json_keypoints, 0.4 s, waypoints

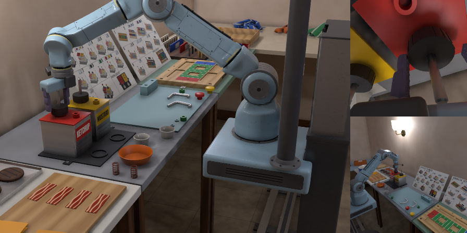R 653 211 157, 0 0 -100, 29 96 0, 63. Base. Camera -178 1432 688, 32 -87 -38, -94 -34 -1
{"arm": {"points": [652.4, 211.8, 276.8, 640.8, 171.7, 156.9, 664.8, 251.1, 156.8]}, "base": [0.0, 0.0, 0.000]}

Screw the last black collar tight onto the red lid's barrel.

{"arm": {"points": [651.6, 212.2, 276.6, 641.4, 178.1, 156.7, 662.4, 245.7, 156.5]}, "base": [0.0, -0.1, 0.000]}
